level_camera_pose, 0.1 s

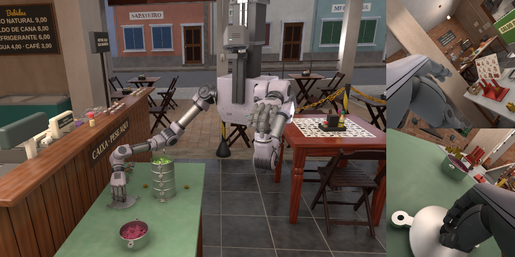R -386 791 1265, 4 98 -17, 23 -17 -96, 18, tips 15 28 125, 22 60 127, 5 62 126, -12 63 122, -32 65 109. L 206 303 878, -28 82 -49, 45 57 69, 96, tips 15 12 123, 26 -105 124, 5 -106 125, -16 -106 122, -40 -102 103. Base. Camera 1601, -1 31 95, 100 3 0
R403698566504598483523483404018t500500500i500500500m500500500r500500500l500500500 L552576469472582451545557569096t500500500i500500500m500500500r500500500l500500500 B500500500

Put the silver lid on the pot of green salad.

R403698566504598483523483404003t500500499i500499499m500495499r500495500l501495500
